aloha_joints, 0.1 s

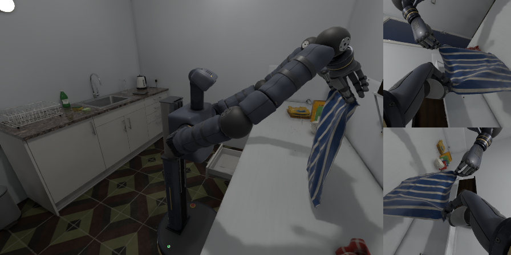R joints 124 22 -75 51 111 -80 -57, 630 -103 1377, 58 0 -81, 7 100 5, 0, tips 15 44 123, 21 47 125, 8 52 127, -13 47 121, -27 49 110. L joints 120 22 -62 51 101 -86 -58, 630 122 1377, 59 0 -81, -7 100 -5, 0, tips 15 -41 124, 22 -53 126, 3 -46 125, -12 -47 122, -28 -49 109. Torso joints 650. Base. Camera 417 -806 1525, -41 82 -41, 90 44 -1
[2.086, 0.393, -1.089, 0.894, 1.762, -1.496, -1.005, 0.00, 0.015, -0.041, 0.124, 0.022, -0.053, 0.126, 0.003, -0.046, 0.125, -0.012, -0.047, 0.122, -0.028, -0.049, 0.109, 2.170, 0.392, -1.302, 0.896, 1.930, -1.397, -0.997, 0.00, 0.015, 0.044, 0.123, 0.021, 0.047, 0.125, 0.008, 0.052, 0.127, -0.013, 0.047, 0.121, -0.027, 0.049, 0.110, 0.650, 0.000, 0.000, 0.000]

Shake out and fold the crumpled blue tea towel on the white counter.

[2.086, 0.393, -1.089, 0.895, 1.762, -1.496, -1.004, 0.00, 0.021, -0.080, 0.102, 0.018, -0.026, 0.113, 0.005, -0.037, 0.119, -0.012, -0.047, 0.122, -0.028, -0.050, 0.109, 2.170, 0.393, -1.302, 0.897, 1.930, -1.397, -0.997, 0.00, 0.020, 0.079, 0.102, 0.018, 0.026, 0.114, 0.005, 0.039, 0.119, -0.013, 0.048, 0.121, -0.027, 0.050, 0.110, 0.650, 0.000, 0.000, 0.000]
